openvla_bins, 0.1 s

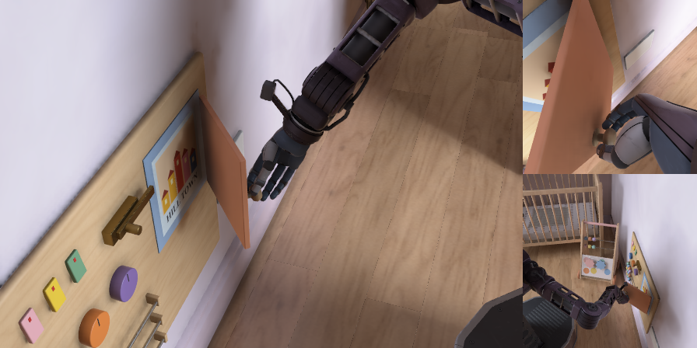R -13 24 1125, -49 86 -11, -15 4 99, 22, tips 11 24 104, 19 56 105, 3 61 106, -11 53 102, -23 55 92. Camera 1276, -2 -76 -65

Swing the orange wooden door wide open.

137 123 134 128 118 118 20 129 128 128 128 128 128 128 127 128 128 128 128 128 128 128
